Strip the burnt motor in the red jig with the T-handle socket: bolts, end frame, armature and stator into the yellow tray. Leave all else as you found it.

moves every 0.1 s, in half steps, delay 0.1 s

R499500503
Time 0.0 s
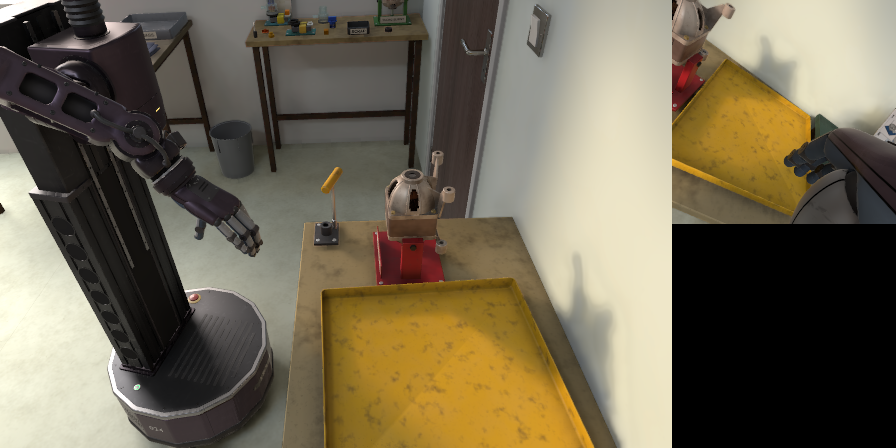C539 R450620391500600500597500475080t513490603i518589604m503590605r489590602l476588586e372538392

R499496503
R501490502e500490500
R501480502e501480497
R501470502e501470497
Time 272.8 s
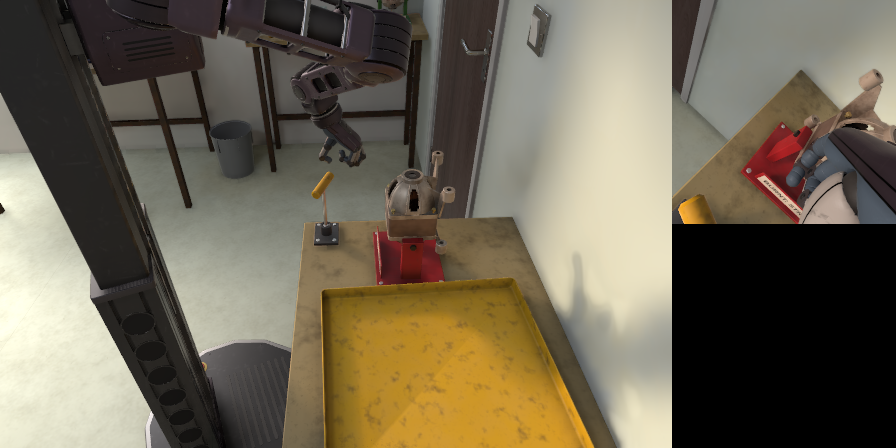C539 R495639474477597492597523507019t514516591i514560592m505537563r492534556l483532550e511556426

R522488500477460484500t500498500i501497500
R522490498479462483500t500504500i500499500
R524492496481466483500t500498499i501495499m500500499r500500499l500500499
R525498494485470484500t500500499i500497500m501500500r499500500
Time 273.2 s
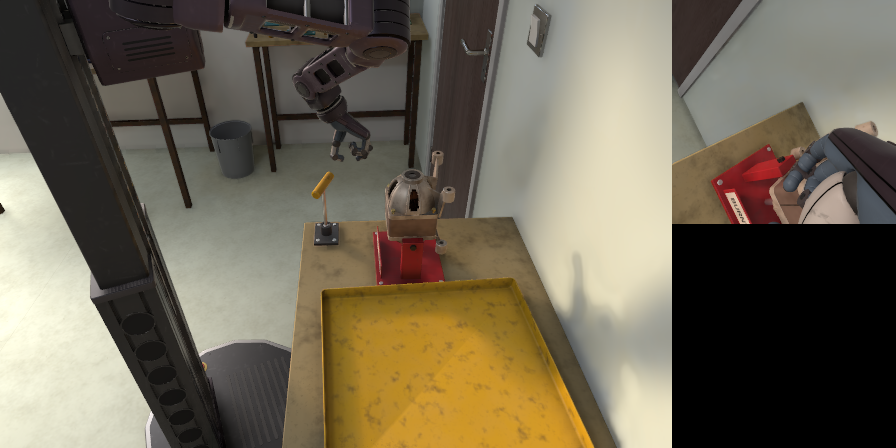C539 R501637473494596472594515532013t514520591i515556592m505537562r492534556l483532550e511551431

R525502492487472484500t501503500m501500500e498486514
R525506492489474484500t501504501m500500501
R527508491489476484500t500504500m499500500
R527508489489476486500t500500499i500499500r501500500
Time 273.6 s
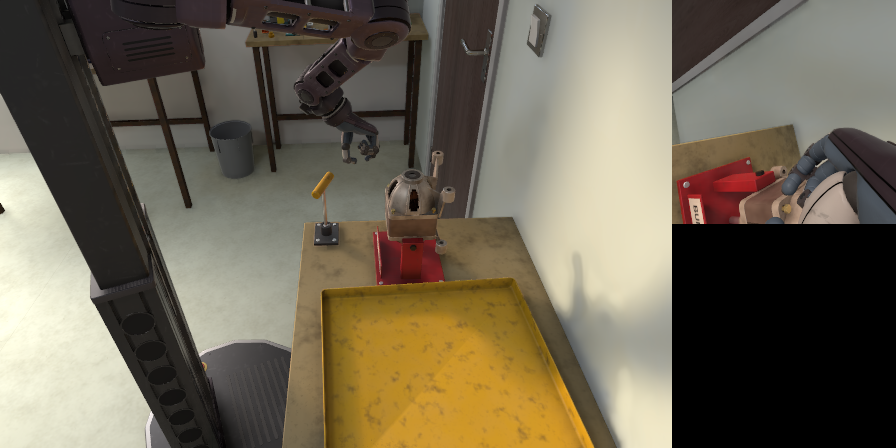C539 R508638471512592463587508549010t515522591i515554592m506536563r491534556l482532550e510549433

R525508490491476485500t500502499i501496499m500500499r501500499
R525510490491478483500t500499500i500499500m501500500r501500500e499512494
R524512488491480485500t500503500i500498499m500500499r500500499e501524480
R524516486494482487500t500501500i499502500m500500501r499500500l500500501e503528471
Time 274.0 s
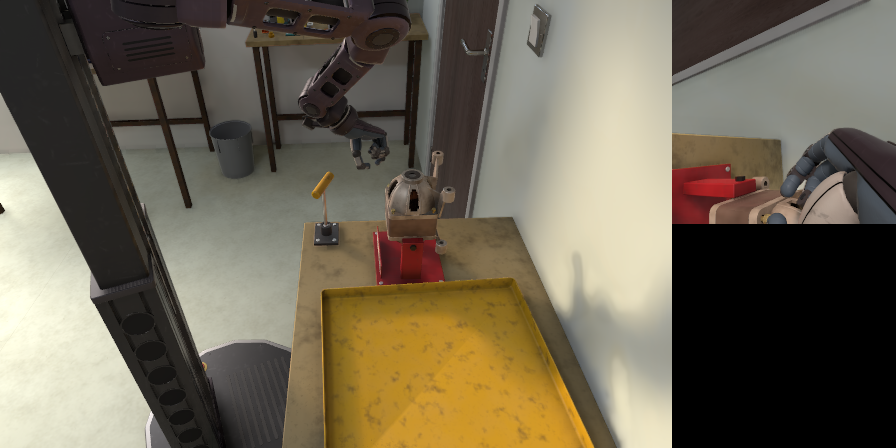C539 R514640468529587461578503563008t514523590i515552591m506536562r492534555l482532550e510552431

R522522486496486490500e501532469
R520528484499490492500r500500501e499536468
R516528485e496536466
R510526488e495534470
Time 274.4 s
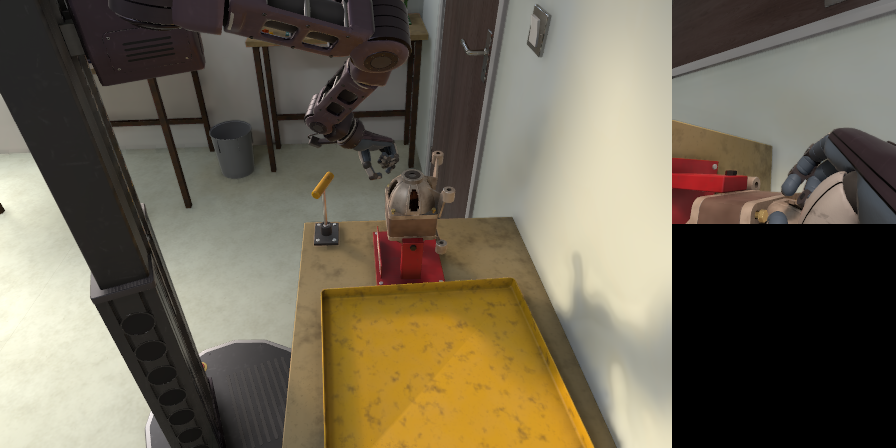C539 R519645465538584461571500570007t514525590i515553591m505536563r492533556l482532550e510559424

R507520491e494528477
R503514495e495520483
R502508498e496516487
R500504498e498510490
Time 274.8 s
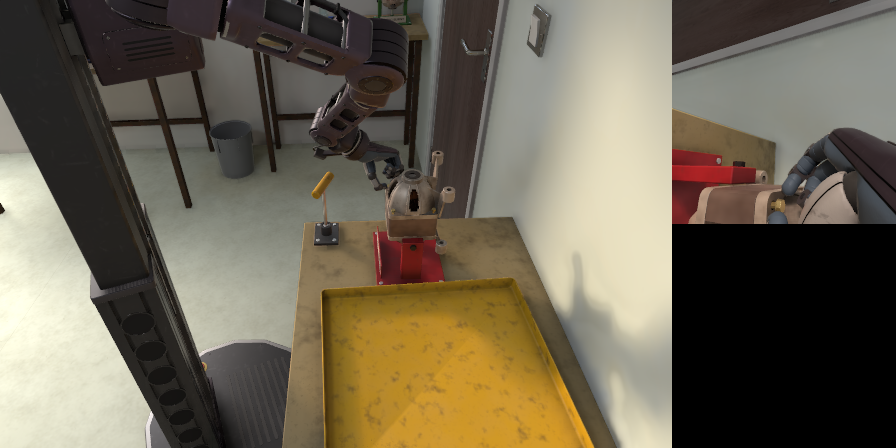C539 R521649463538584462571500570007t514525590i515553591m505536563r492533556l482532550e509563420

hold
Rt500500501
Ri500500501
hold
Rt500504500i500501500
Ri500501500
R500502500t500504500
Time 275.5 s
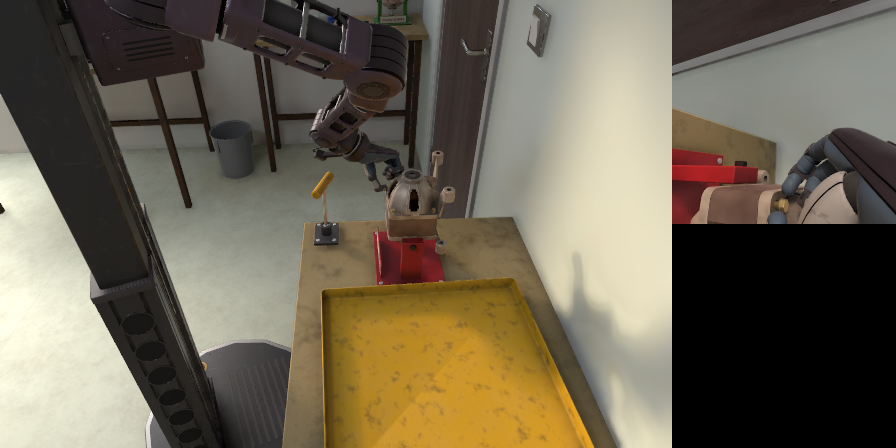C539 R521649463538584462571500570007t514526591i515554591m505536563r492533556l482532550e509564420

hold
hold
Rt500499500
Rt500501499i500497499m500500499r500500499l500501499
Rt501503498i501496498m500500498r500500498l500500498
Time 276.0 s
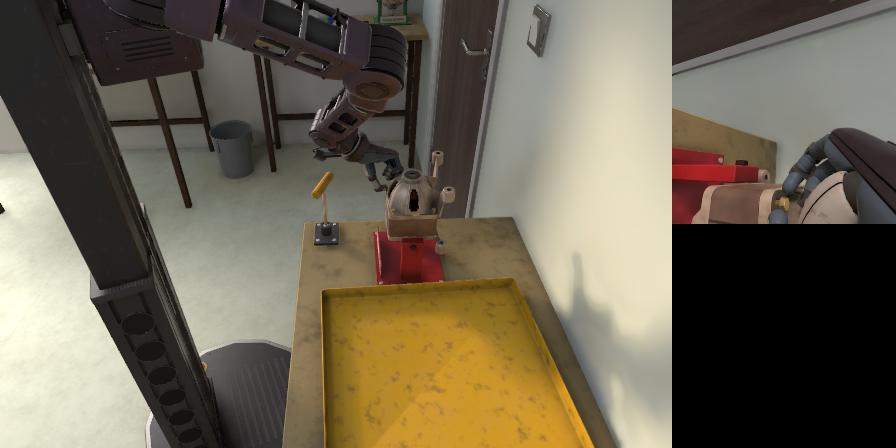C539 R521649463538584462571500570007t514526590i515555591m505536563r492534556l482533550e509564420

Rm500500497r500500497
Rm500500497l501500498
Rt501504499i500498500m500500497r500500498l501500498
Ri500498500m500500497r500500498e499506494
